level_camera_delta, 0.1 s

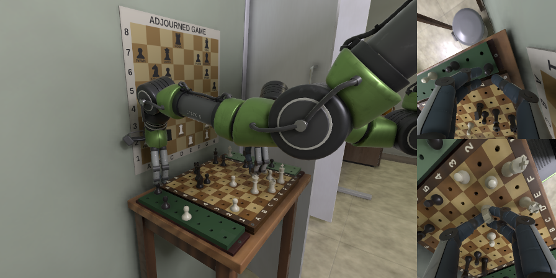R 142 288 658, 0 100 0, 38 0 -92, 1, tips 0 -9 144, 12 13 146, -12 6 144. L -139 279 579, 3 99 -10, -38 11 92, 16, tips 0 17 146, 12 -16 146, -12 -16 146. Base. Camera 327, 0 28 96, 100 0 0

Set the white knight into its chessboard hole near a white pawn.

R499503500498501499499t500504498i500491497m500500500 L501505501t500500500i500500500m500500500 B500500500
